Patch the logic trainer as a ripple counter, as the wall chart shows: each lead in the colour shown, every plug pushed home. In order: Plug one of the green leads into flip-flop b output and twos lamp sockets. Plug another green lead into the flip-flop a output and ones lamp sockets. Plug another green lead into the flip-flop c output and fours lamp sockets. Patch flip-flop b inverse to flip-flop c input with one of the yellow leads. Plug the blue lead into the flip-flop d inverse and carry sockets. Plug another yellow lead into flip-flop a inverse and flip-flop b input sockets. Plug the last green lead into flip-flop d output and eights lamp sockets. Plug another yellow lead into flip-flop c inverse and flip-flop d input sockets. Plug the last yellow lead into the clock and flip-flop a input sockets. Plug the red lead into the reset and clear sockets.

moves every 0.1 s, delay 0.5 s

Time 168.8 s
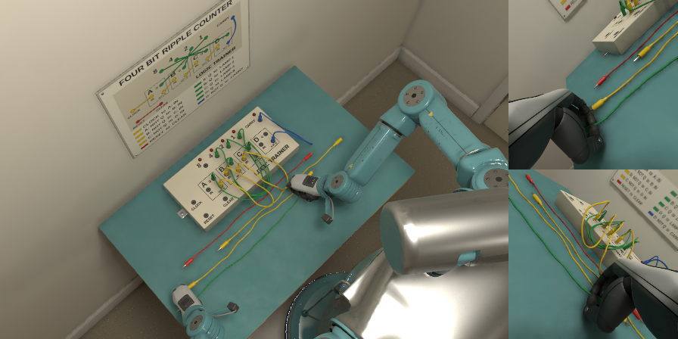C568 R534846372498600501415498553000t518538606i519553607m507544569e603762403 L458846293499600502570502428000t518462605i519447606m506456568e474756215

R497485505498502502500m500501498 L496485505502499497500m500499499
R494476508496504505500 L496476512504498496500i501504499
R493474510494506508500e512488507 L500474519506498494500t500498500i500502500
R492474512493508510500 L504475526508497491500m500500501
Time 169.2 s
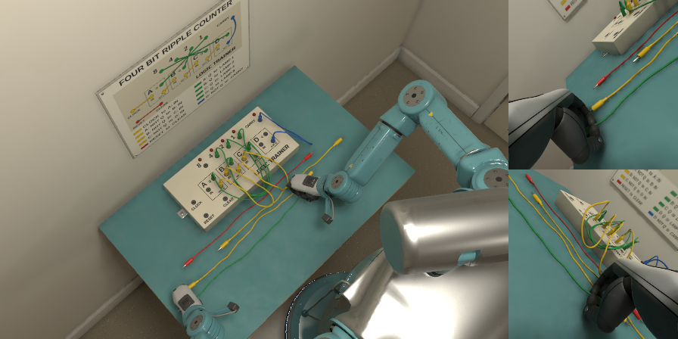C568 R534846372498600501415498553000t518538606i519553607m507544566e603762403 L458846293499600502570502428000t518462605i519447606m506456565e474756215

R491475513492509511500 L508474532509496490500m500500502
R491475514492510512500 L511474535510496489500t500497499
R492475513492510512500 L511475536511496489500m500500502
R492476513491510512500e516496503 L510476536511496489500
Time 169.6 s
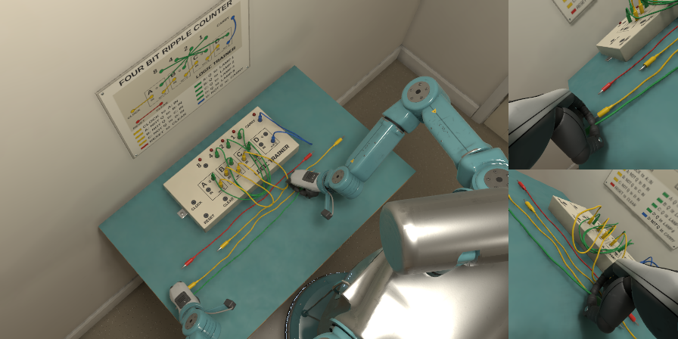C568 R533839374493600497418496557000t518538606i519553607m507545563e607758405 L457839297504600506572502430000t518462605i519447607m506455563e474753215

R491476513491510513500e515497502 L511476538510496489500
R489478515492510513500 L510478540510496490500
R489482517492510512500 L509481543510496490500e493508525
R488486518492509511500 L507486546510496490500t501496498i501503498
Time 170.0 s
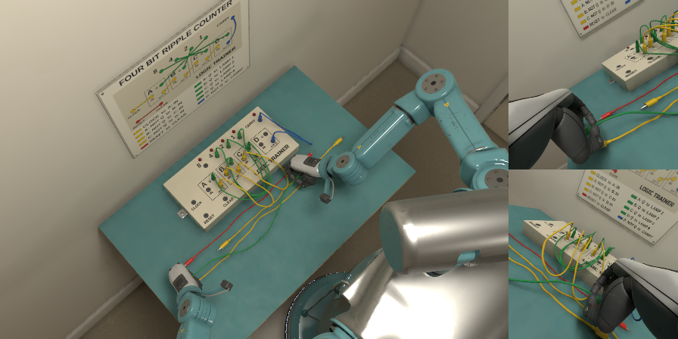C568 R529829378478597488426491567000t518538606i519553607m507545563e613757407 L460829309516597518575500434000t517463606i519447608m506455565e472753217

R486490519492508511500 L505489548509496490500t501497499
R485494520493508511500 L504493549509497491500
R485495521493508510500 L504495550509497492500i500503499
R485496520493508510500e497507497 L504496550508496492500i500503498
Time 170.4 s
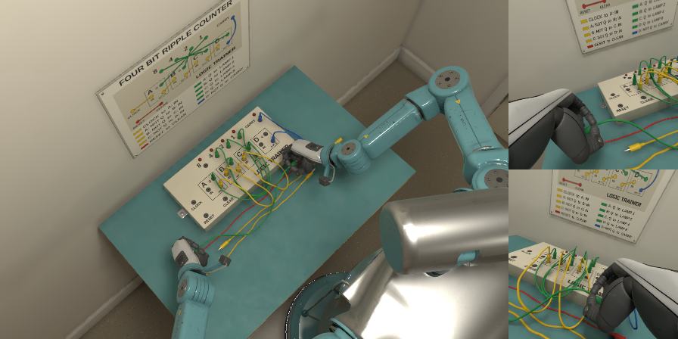C568 R524818384458589481439488578000t518538606i519553607m507545563e619756408 L465819326529589535579498438000t517463606i519447608m506455566e470756224

R485496520493508510500e496507497 L503496550508496492500m500500499
R484496520493508510500e495509496 L503496551508497492500t501496498
R485497520493508510500e494511496 L504497551508497492500m500500501
R485497520494508510500 L504497550509496492500
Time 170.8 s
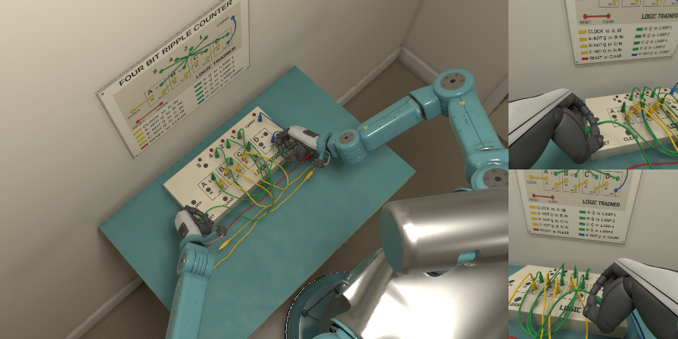C568 R517813392442578477451489587000t518538606i519553607m507545563e622759407 L467813348539578548581495442000t517462606i519447608m506455566e467761238

R485498519494508509500 L503498548508496492500
R486504518495507508500 L501504541507497493500
R487514515496506507500e492523487 L498514531506497494500m500501501
R491519510497504505500e494527485 L496520520504498496500
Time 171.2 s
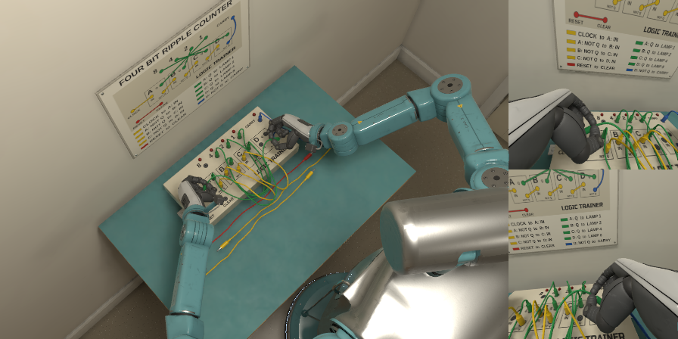C568 R510811401429566477463493593000t518538606i519553607m507545563e621762406 L469811370546567559583491445000t518462606i519447608m506455565e469768256

R495518506498502503500e497524486 L495518510
R497513503e498517490 L496513503501499500500
R499506501500501500500 L498506501m500499499
R500501500 Lt500498499i500503499
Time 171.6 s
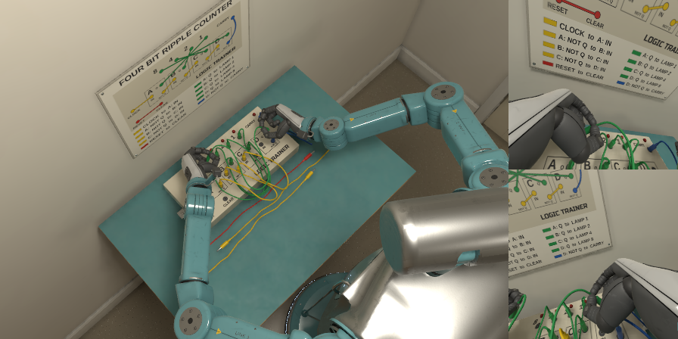C568 R503810409418554480475498597000t518538606i519553607m507545563e617768404 L470810391550553568584487448000t518462606i519447608m507456566e475772274

L500500500
hold
hold
R499504501500504501500e499510492 L500506500505497497500
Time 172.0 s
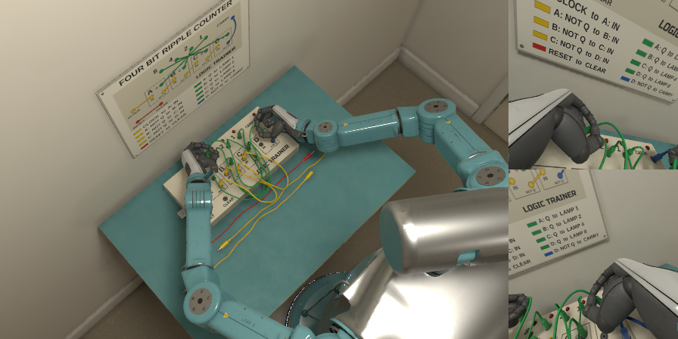C568 R500817412415549481478500598000t518538606i519553607m507545563e616777398 L469817397551548571585486449000t518462606i519447608m507457567e478772281

R499508503500508502500e497519485 L500511501510494494500
R500511503500509502500e496523481 L500513501511492493500t501497499i501503498
R500510503500509501500e496521481 L499512500511492494500
R500510501500506501500 L500512499507495496500
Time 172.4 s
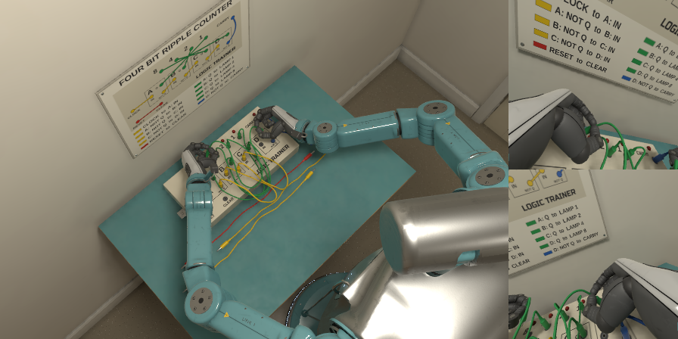C568 R500818412415549482479500598000t518538606i519553607m507545563e616777398 L469817397551548571585486449000t517462606i519447608m507456566e478773282

R500509500 L500510498
R501508501 L499508498
R501508500 L500507499
R501506500
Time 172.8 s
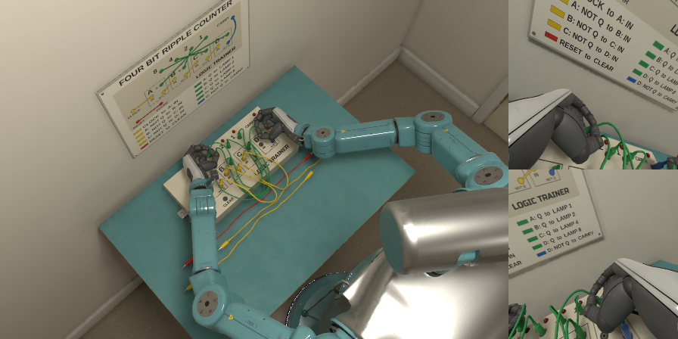C568 R499820414413547489488500599000t518538606i519553607m507545563e615784393 L469821397548537580587486454000t517462606i519447608m507456566e483780281

L499502500
R503504502499500499500 L498501499i500504498
R505502503 L497500497499500501500t500496498m500500499
R507498503498500498500t500503499i501497499 L496498493495501503500t500495497i501505497m500500498
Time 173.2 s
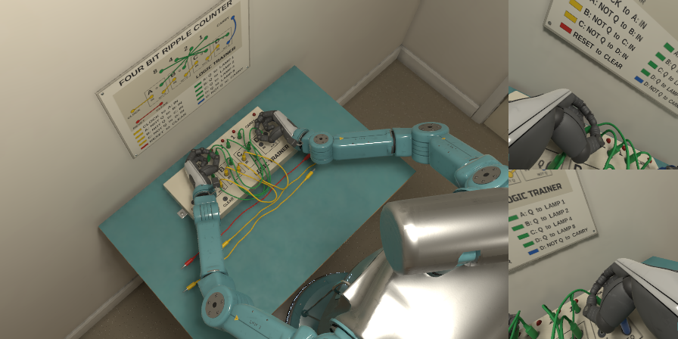C568 R500824414412547494493499600000t518538606i519553607m507545563e614788388 L469825397546530584589486456000t518462606i519447608m507456566e487783282

R509497502497500496500m500500502 L495496490491501506500t500494497m500500497
R511498502497500495500 L494496489488502508500i501506497
R511499502498500495500t500505498i500495497m500500503 L493498489488502508500i501506496
R508502502499500496500 L494501491491501506500
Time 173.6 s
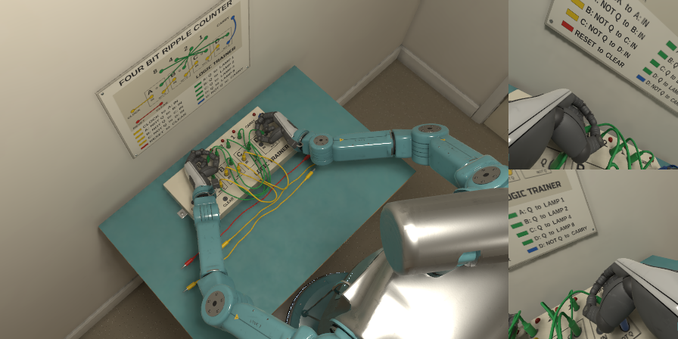C568 R500825414412547494493500600000t518538606i519553607m507545563e614789388 L468825397546530584589486456000t518462606i519447608m507456566e486783282

R505505501499499496500t500506497i501494496m499500500 L496505493493501504500t501494497i501507495
R504508500499499492500 L497507495490501505500m500499500e494493501
R504509500500499488500t501507497i502493496m500500498 L498508496487502507500
R503506500500500491500 L499506497490501505500
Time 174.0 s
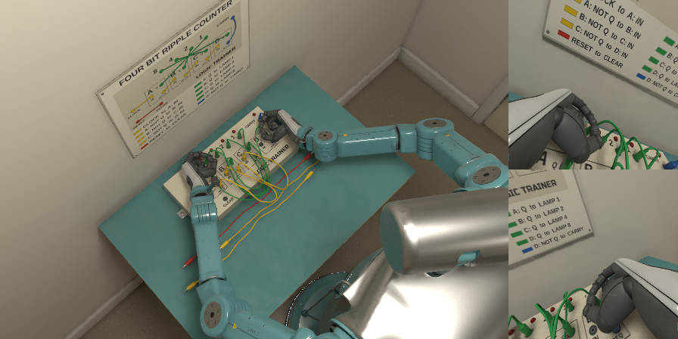C568 R504824415414551493493503600000t518538606i520553609m507545565e617786391 L467824393544543579589488456000t518462606i519447608m507456563e486784277

hold
hold
Rm500501499
hold
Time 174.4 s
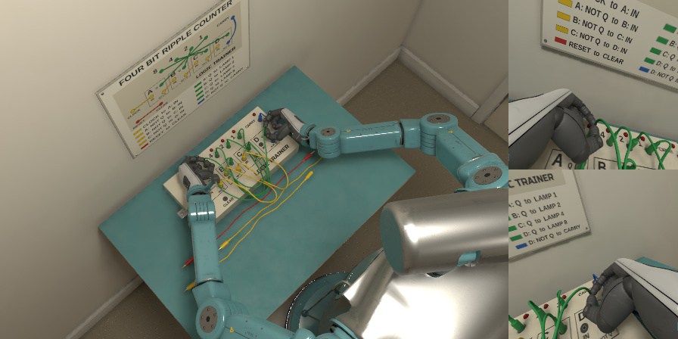C568 R506825415419557492493505600000t518538606i519554609m506545566e618783393 L465825390542556571589489456000t517462606i519447609m507455563e483782276

hold
hold
hold
R500504500500500499500
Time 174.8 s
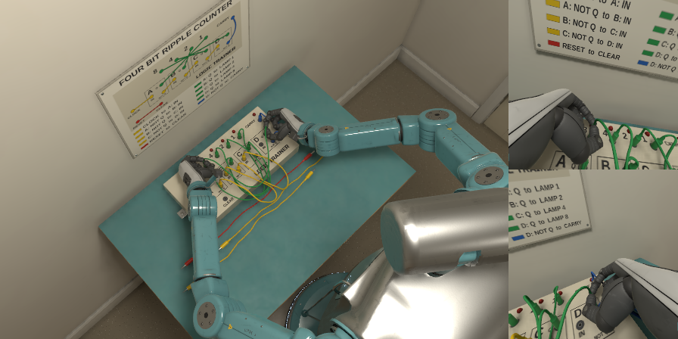C568 R507826415423563492493505600000t519538606i521554609m507545564e617782395 L465825390540563566589490456000t517462605i519446608m507455563e482781277

hold
hold
hold
hold
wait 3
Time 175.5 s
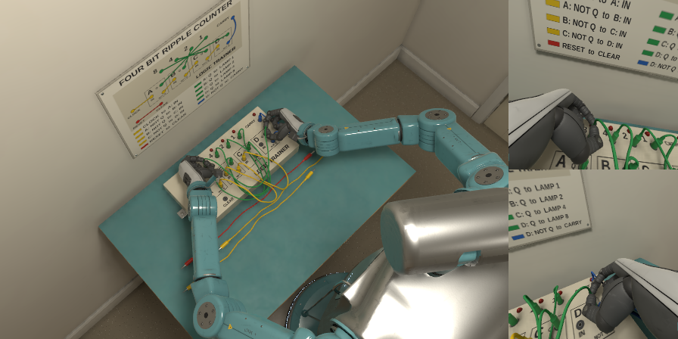C568 R507826415423564492493505600000t519538606i521554609m507546563e617782395 L465825390540563566589490456000t517462605i519446608m507455563e482781277

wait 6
R500501500500500500500 L499503498
R500498500t499505498i499494496m500499501 L500500499t502495498i501505496m500501501
R499497500501499493500t499500499i499500497m500499505 L500498500494502504500t501500500i500499498m500499504
R498496500502497486500t500496500i499506498m500498510e486482511 L500497501488504509500t501504501i499494499m500501509
R498496500503496482500t500495500i499507499m500499508 L499497501485504511500t501506501i499493499m500501505
R499497500503497481500t500495501i498508501m500500506 L500497501485504512500t501505501i499494500m500500503
R499499500503497481500 L501498501485504512500m500500502
R499499500503497481500t500503500i500499500 L501499501485503512500t500498500i500503500m500501504
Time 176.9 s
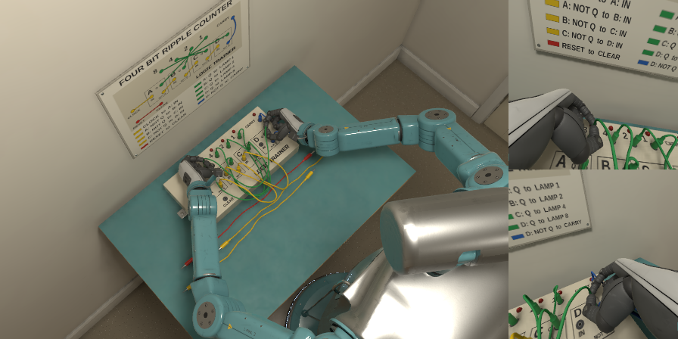C568 R507826415423564492493505600000t518538606i520554609m507545563e617782395 L465825390540564566589489457000t516462605i519446609m507455563e482781277

R499499500503497481500t500505500i500495500 L500500501485503512500t500495500i501505500
R499501500503497481500 L500500501485503512500
R498501500503497481500i501495500 L501500501485503512500i501505500
R499500500504498482500i501495500 L501500501486502511500i500505500
